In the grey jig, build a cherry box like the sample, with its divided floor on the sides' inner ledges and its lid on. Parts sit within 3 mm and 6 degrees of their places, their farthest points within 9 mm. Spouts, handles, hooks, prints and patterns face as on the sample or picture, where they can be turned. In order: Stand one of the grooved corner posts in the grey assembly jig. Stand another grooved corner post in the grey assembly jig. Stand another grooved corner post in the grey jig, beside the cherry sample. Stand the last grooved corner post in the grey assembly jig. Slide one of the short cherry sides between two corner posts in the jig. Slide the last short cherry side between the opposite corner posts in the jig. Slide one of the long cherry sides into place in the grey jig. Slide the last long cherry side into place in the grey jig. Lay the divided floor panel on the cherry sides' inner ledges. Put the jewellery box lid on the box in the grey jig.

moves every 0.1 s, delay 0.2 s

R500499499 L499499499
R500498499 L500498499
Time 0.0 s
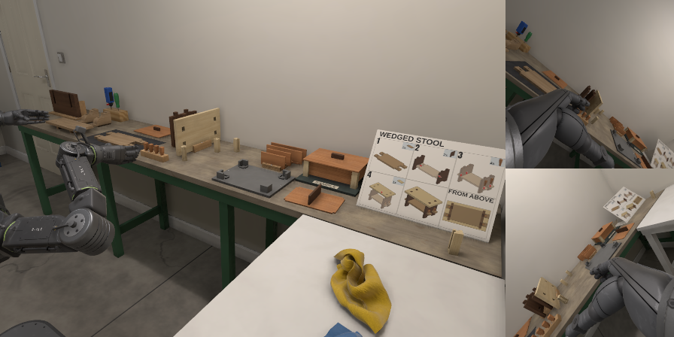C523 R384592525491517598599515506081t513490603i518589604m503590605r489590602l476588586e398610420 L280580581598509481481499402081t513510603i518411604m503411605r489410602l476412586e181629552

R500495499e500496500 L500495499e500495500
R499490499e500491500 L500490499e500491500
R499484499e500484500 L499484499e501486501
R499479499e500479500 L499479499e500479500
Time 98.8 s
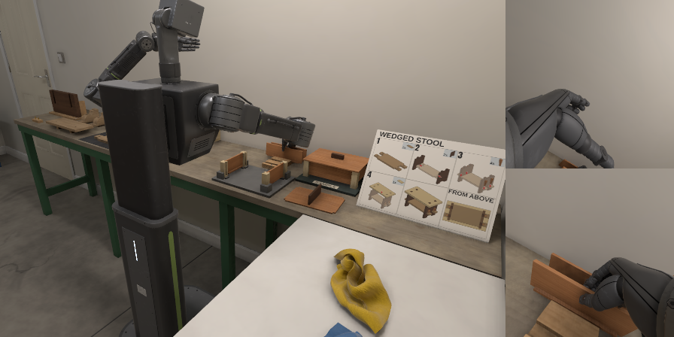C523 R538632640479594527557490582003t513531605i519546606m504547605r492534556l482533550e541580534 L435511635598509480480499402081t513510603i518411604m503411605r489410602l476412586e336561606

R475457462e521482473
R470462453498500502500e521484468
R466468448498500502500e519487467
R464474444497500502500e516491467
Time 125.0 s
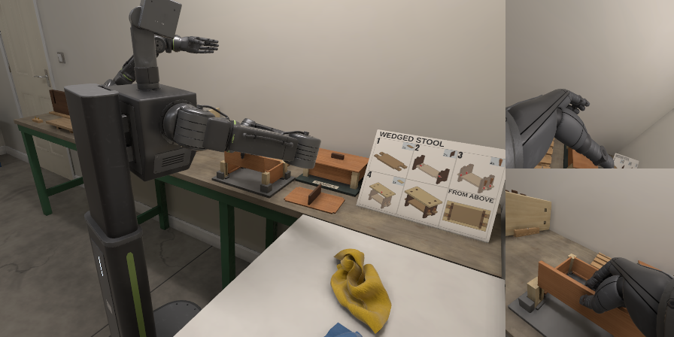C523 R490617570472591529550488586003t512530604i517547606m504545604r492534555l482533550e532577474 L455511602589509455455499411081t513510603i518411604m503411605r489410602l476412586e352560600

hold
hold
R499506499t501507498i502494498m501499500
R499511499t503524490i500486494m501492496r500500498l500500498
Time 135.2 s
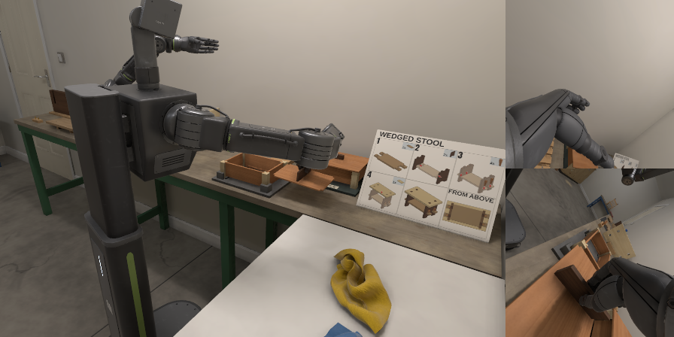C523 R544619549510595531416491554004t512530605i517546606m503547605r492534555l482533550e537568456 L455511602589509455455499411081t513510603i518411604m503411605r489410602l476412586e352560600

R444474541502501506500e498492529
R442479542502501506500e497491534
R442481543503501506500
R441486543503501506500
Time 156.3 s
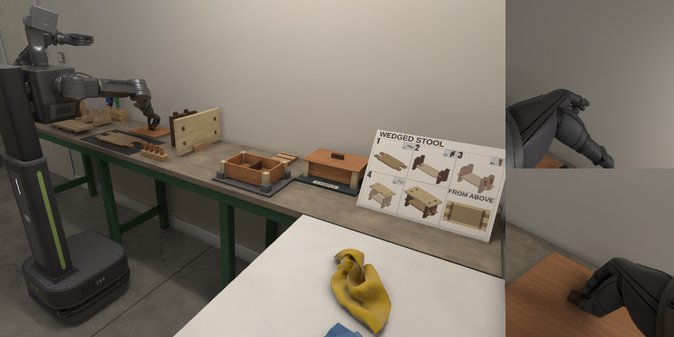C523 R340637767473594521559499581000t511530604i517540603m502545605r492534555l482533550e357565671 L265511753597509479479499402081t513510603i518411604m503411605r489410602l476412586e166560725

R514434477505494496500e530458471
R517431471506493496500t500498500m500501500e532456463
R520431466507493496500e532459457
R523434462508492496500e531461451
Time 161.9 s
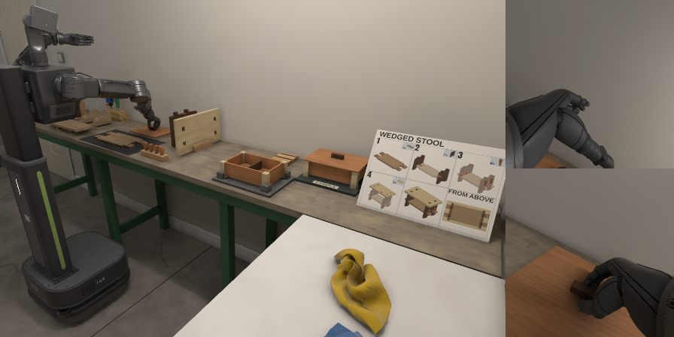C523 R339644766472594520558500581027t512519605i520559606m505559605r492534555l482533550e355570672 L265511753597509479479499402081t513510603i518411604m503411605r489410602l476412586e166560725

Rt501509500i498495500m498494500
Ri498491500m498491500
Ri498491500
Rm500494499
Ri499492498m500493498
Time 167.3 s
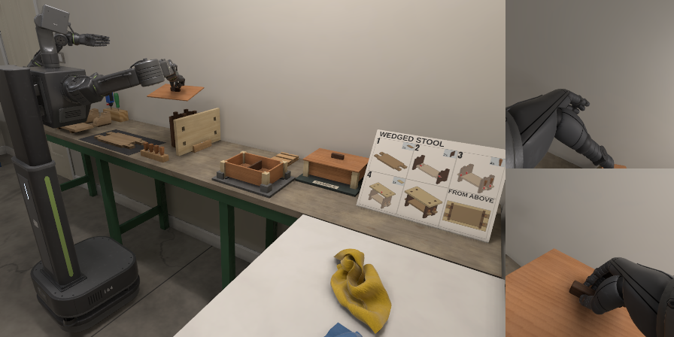C523 R403570689483588543540466585010t513530604i518553606m503553605r492534555l482533550e406537571 L300511734595509471471499404081t513510603i518411604m503411605r489410602l476412586e203560714

B500430470
R499499499 B500431471
B500434472
B501439474
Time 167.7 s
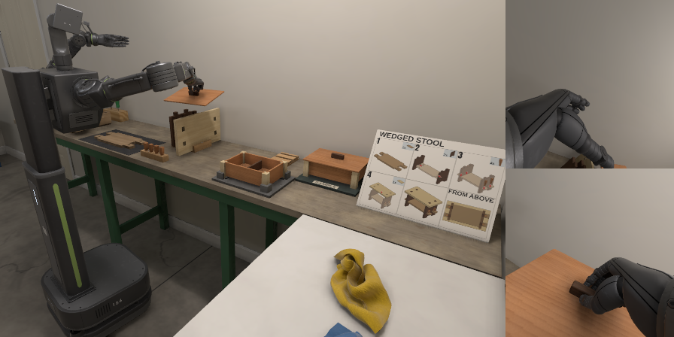C523 R432570659486588545547466581010t513530604i518553606m503553605r492534555l482533550e424537541 L334511713592509463462499407081t513510603i518411604m503411605r489410602l476412586e234560701

B500446477
B501454481
B501463484
B501473488
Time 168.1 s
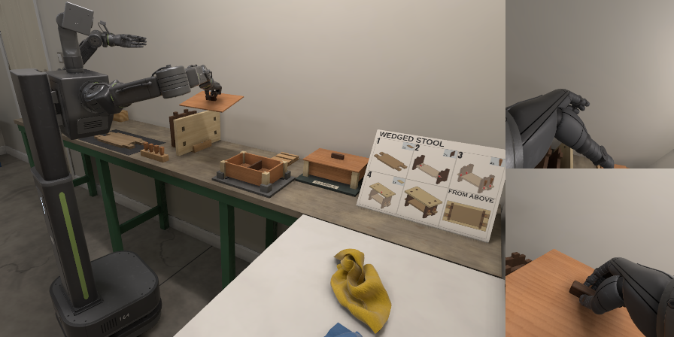C523 R455570631490588546553466578010t513530604i518553606m503553605r492534555l482533550e437537517 L360510692589509456456499410081t513510603i518411604m503411605r489410602l476412586e258560689

B500483493
hold
hold
hold
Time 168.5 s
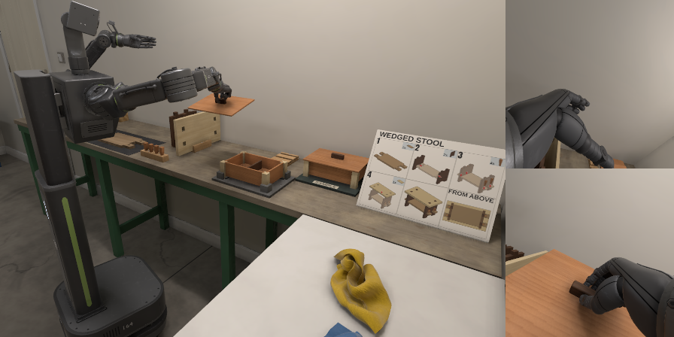C523 R463570619491588546555466576010t513530604i518553606m503553605r492534555l482533550e441537508 L371510683588509453453499412081t513510603i518411604m503411605r489410602l476412586e267561684

hold
hold
hold
hold
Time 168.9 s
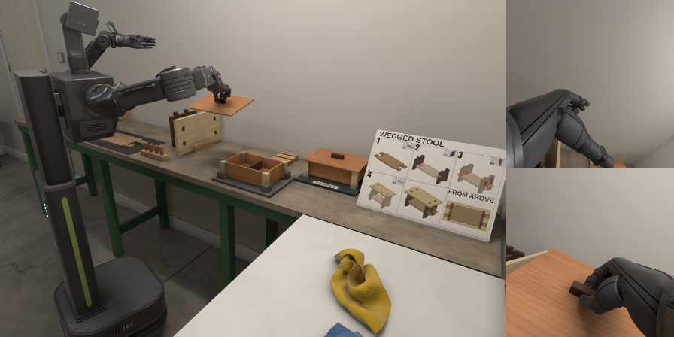C523 R462570621491588546555466576010t513530604i518553606m503553605r492534555l482533550e441537508 L369511685588509453453499412081t513510603i518411604m503411605r489410602l476412586e266560685

hold
hold
R505496493
R513495486499500501500
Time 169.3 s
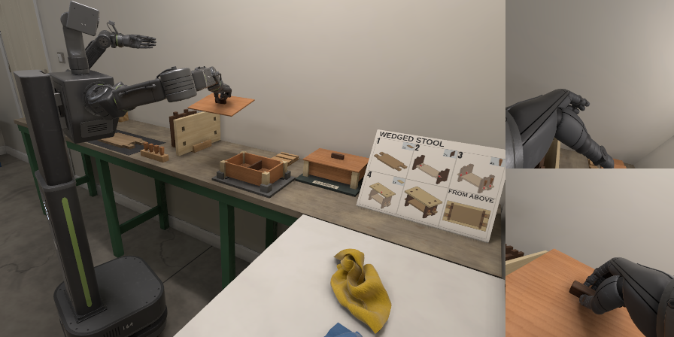C523 R462570620491588546555466576010t513530604i518553606m503553605r492534555l482533550e441537508 L370511684588509453453499412081t513510603i518411604m503411605r489410602l476412586e266560685

R525499475498500501500
R534506467497500502500
R541516460496500503500
R544525457495500504500
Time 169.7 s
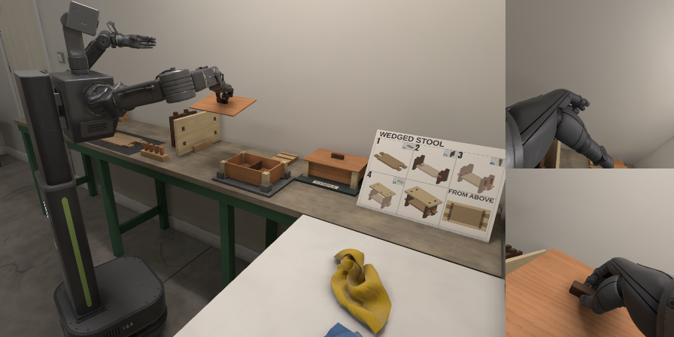C523 R467570616490589545556467577010t513530604i518553606m503553605r492534555l482533550e440539505 L370511684588509453453499412081t513510603i518411604m503411605r489410602l476412586e266560685

R545531456494500504500
R545536456494500504500e499515493
R543541458494500504500
R541545460494501504500
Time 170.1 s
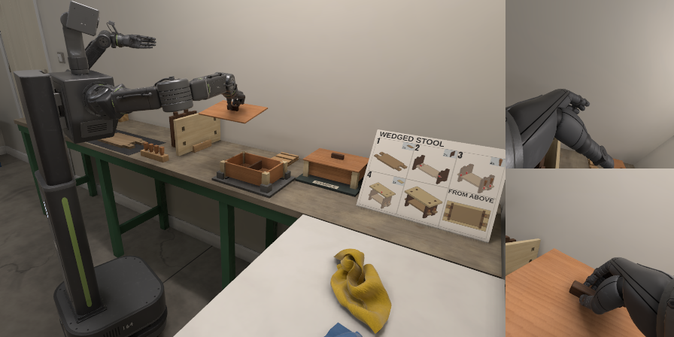C523 R480578603487591540557474578010t513531604i518553606m503553605r492534555l482533550e439545500 L370511684588509453453499412081t513510603i518411604m503411605r489410602l476412586e266560685

R537550464494501503500
R534554467494501503500
R527556473494500503500
R520556479495500503500
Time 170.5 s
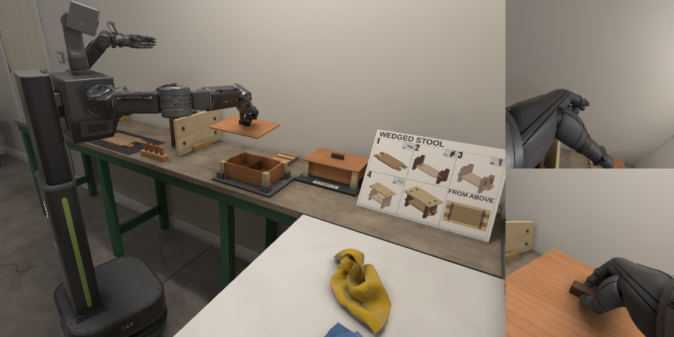C523 R494594590482592534558482579010t513531604i518553606m503553605r492534555l482533550e440550501 L370511684588509453453499412081t513510603i518411604m503411605r489410602l476412586e266560685

R512549487
R507540492
R502525497498501500500
hold
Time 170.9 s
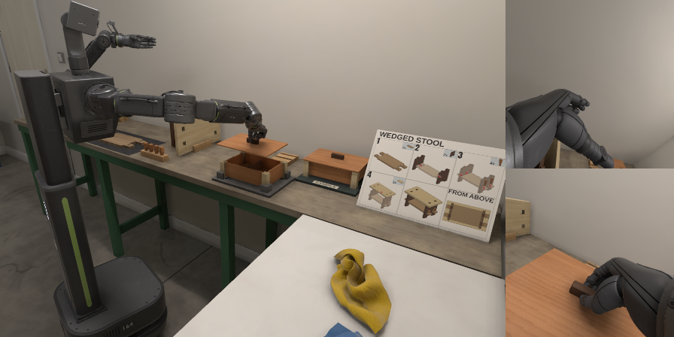C523 R499609585479593530559487580010t513531604i518553606m503553605r492534555l482533550e442555504 L370511684588509453453499412081t513510603i518411604m503411605r489410602l476412586e266560685

hold
R499500499500500500500
Re501498502
hold
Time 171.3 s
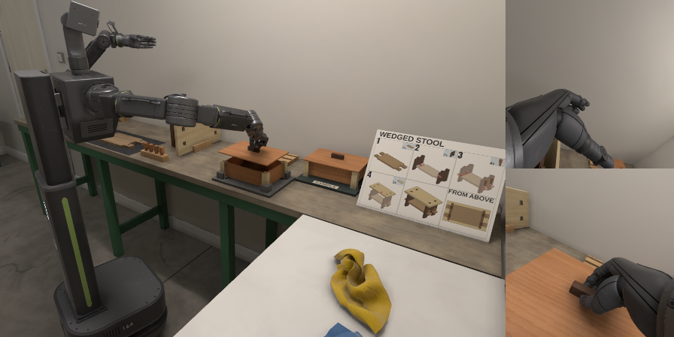C523 R500614584479593529559488580010t513531604i518553606m503553605r492534555l482533550e442556505 L370511684588509453453499412081t513510603i518411604m503411605r489410602l476412586e266560685

hold
hold
hold
hold
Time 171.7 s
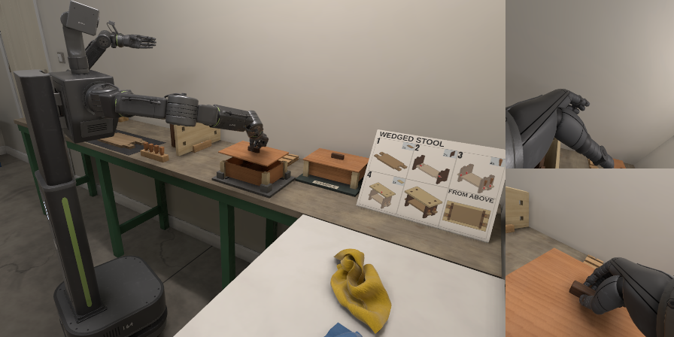C523 R500614584479593529559488580010t513531604i518553606m503553605r492534555l482533550e442556505 L370511684588509453453499412081t513510603i518411604m503411605r489410602l476412586e267561685

hold
R499497500
R498497500
hold
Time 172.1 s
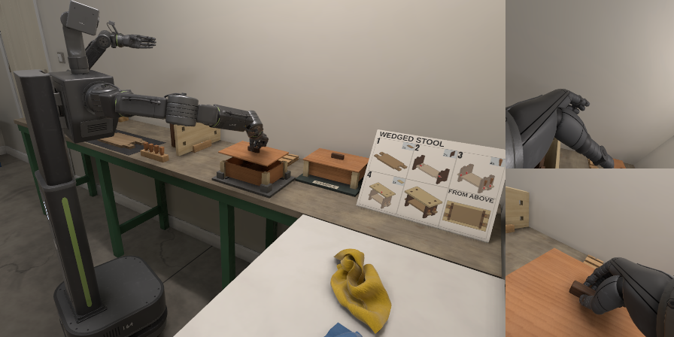C523 R500614584479593529559488580010t513531604i518553606m503553605r492534555l482533550e442556505 L370511684588509453453499412081t513510603i518411604m503411605r489410602l476412586e267561685

hold
hold
hold
R500504499498500499500
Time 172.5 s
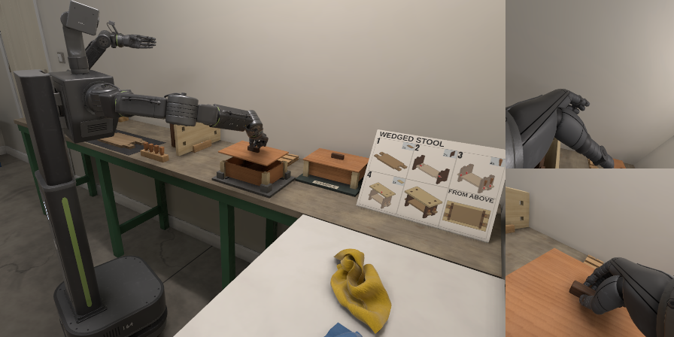C523 R499614584479593529559488580010t513531604i518553606m503553605r492534555l482533550e442556505 L370511684588509453453499412081t513510603i518411604m503411605r489410602l476412586e267561685

R500509498495500499500
R500514498493500499500
R500516497492500499500
R500515498
R500512499
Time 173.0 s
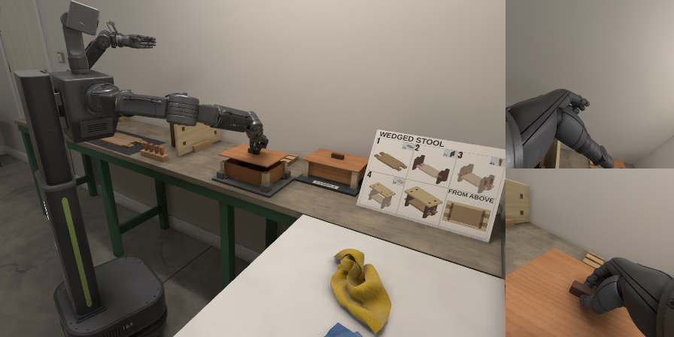C523 R500618584480595524559492580010t513531604i518553606m503553605r492534555l482533550e443556507 L370511684588509453453499412081t513510603i518411604m503411605r489410602l476412586e267560685

R499507501
R498503503
R498500505
R498499506
